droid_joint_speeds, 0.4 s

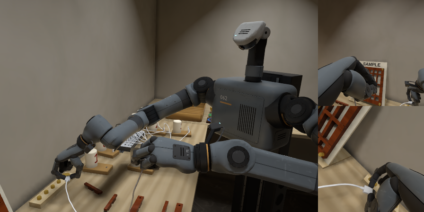R joints 50 39 -46 81 24 -85 79, 718 -238 127, 4 1 -100, 79 -61 3, 4, tips 17 31 107, 25 58 109, 6 45 64, -14 43 56. L joints 31 68 -31 121 49 -17 66, 617 102 330, 28 -78 -56, -84 8 -53, 0, tips 18 -40 123, 24 -50 124, 6 -54 125, -14 -43 56. Torso joints 693. Base. Camera 891 560 607, -55 -79 -26, -82 57 3

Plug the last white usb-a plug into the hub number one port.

[-0.13, 0.35, 0.35, 0.70, 0.06, 0.09, -0.10, 1.00, 0.000, 0.000, 0.000, 0.000, 0.000, 0.000, 0.000, 0.000, 0.000, 0.000, 0.000, 0.000, 0.85, 0.45, -0.39, 0.00, 0.87, -0.33, -0.43, 1.00, 0.003, -0.018, -0.013, 0.000, 0.008, -0.005, 0.000, 0.009, -0.007, 0.000, 0.000, 0.000, 0.002, 0.000, 0.000, 0.000]
